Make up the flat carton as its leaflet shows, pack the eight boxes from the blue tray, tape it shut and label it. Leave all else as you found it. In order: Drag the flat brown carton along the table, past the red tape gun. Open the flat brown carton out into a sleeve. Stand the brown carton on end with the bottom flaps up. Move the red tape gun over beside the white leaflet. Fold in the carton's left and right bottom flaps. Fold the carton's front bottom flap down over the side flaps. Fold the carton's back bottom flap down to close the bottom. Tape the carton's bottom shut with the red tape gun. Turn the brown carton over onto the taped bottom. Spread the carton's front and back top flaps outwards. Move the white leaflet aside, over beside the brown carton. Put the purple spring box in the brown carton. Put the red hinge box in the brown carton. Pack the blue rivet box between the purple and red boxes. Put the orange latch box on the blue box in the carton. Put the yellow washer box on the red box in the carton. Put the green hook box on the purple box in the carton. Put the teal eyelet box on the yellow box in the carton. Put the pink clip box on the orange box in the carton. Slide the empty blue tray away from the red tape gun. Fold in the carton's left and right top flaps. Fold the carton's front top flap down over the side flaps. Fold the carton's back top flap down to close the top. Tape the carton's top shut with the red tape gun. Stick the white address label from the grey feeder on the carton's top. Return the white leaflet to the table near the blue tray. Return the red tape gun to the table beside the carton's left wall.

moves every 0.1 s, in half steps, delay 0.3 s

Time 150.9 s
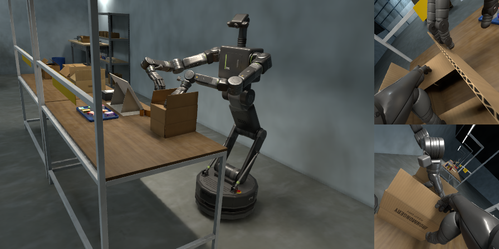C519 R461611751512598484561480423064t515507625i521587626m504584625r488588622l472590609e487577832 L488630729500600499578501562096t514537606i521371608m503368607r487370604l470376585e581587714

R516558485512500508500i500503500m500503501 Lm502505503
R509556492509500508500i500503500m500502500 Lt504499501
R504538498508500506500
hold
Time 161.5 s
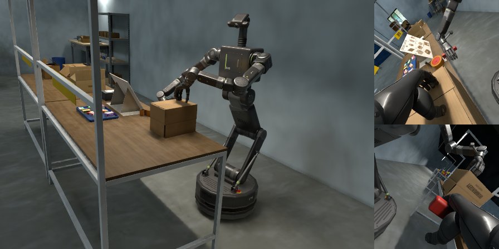C519 R482679827523589461547455424070t515505625i521589625m504590625r488590622l473590609e511602889 L501622747499600500562501421053t515487624i521418625m504420625r488419622l472417610e587587708

Ri502483498m500484496r498483497l498484504 Lt500494500i500503500
Ri501483497m501483496r500484496l501484502 Li500504500
Ri500483496m501484495r502484495l501484500
R501500498i499484494m501485493r502485494l502484500
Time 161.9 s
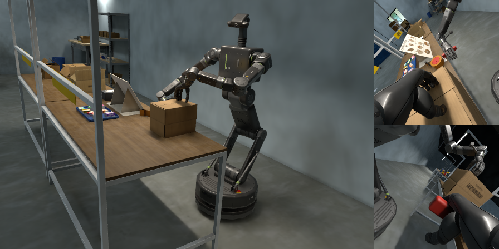C519 R482679828523589461547455424059t515505625i522577626m504580627r486578622l468584611e511602889 L501622747500600500562500421053t515487625i521419625m504419625r488419622l472417610e587587708

Ri498485493m500485492r502486493l503485498
Ri498485492m500486491r502486492l506486497
Ri498486491m500487490r502487491l506489497 Lt500494499i500505500
Ri498487491m501488490r502488490l504493498
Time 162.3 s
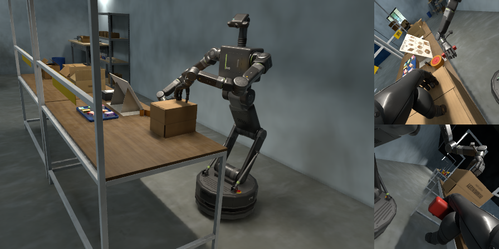C519 R482679828523589461547455424039t515505625i523557622m505560620r487558616l469564612e511602889 L501622747500600500562500421053t515487625i521419625m504419625r488419622l472417610e587587708

Ri498490491m500489489r502489490l503494498
Ri499493492m500490488r501490489l503494497
Ri500496494m500491488r501491489l503494497 Li500505500
Ri500499495m501495490r501494490l501500499 Lt500496500
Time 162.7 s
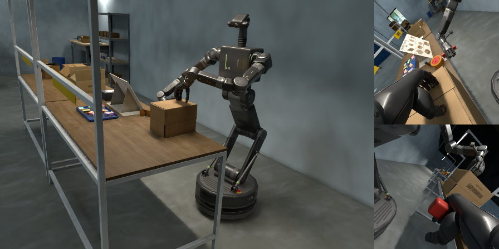C519 R482679828523589461547455424021t515505625i520538611m505542608r490541605l475549609e511602889 L501622747500600500562500421053t515487624i521419625m504419625r488419622l472417610e587587708

Ri500498495m501494488r501493488l504494496
Ri500499495m500497490r501495488l505491493 Lt500497500i500505500
Ri500499495m500498492r500497490
Ri500499495m500501494r500499493 Lt500498500
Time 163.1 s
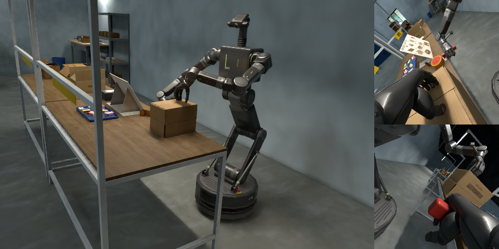C519 R482679828523589461547455424011t515505625i519531602m505531593r491529591l478543606e511602889 L500622747499600500562501421051t515485624i521420625m504419625r488419622l472417610e587587708

Ri500499495m500501495r500501494l502497496
Ri500500495m500502495r500501494
Ri500500495m500502495r500501494l501498497 Lt500498500
Ri500500495m500502495r500501495l501499497
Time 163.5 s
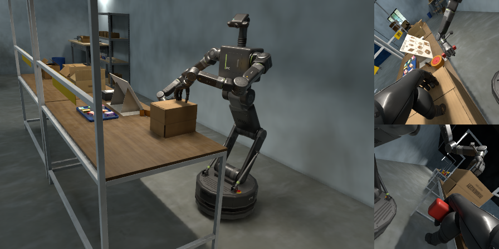C519 R482679828523589461547455424010t515504625i519530595m506528582r492524579l482534600e511602889 L500622747499600500562501421051t515485624i521420626m504419625r488419622l472417610e587587708

Ri500500495m500502495r500502495l501499497
Ri500501495m500502495l501499497 Lt500499500
Ri500501495m500502495r499502496l501498496 Li500503499
Ri500501495m499502495r499502496l502497495
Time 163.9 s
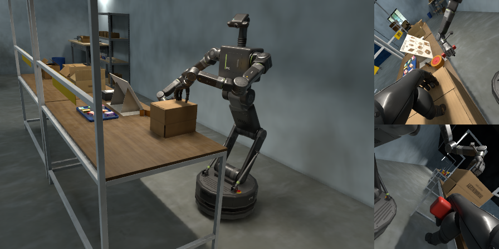C519 R482679827523589461547455424010t515505625i519529588m506530576r492525573l482532596e511602889 L500622747499600500562501421051t515486624i521420626m504419625r488419622l472417610e587587708

Ri500501495 Lt500499501i500503500
Ri500502496m500502496r499502496l501504500 Li500501500m500501500
Ri500502496l503499495
Ri500502496l504497494 Li500500501
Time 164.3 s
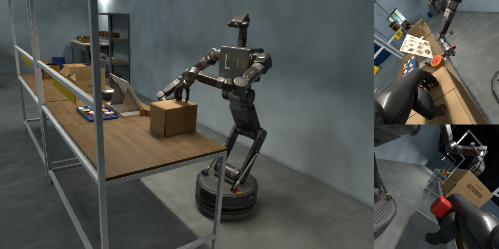C519 R482679828523589461547455424011t515505625i519531581m505531575r491526572l482530592e511602889 L501622747499600500562500421050t515486624i521422625m504419625r488419622l472417610e587587708

Ri500502495m500502495l505494490 Li500499501m500501501
Rl504494489 Li500498501
Ri501502495l503495490
Ri501501495r500502496l501497493 Li500497500
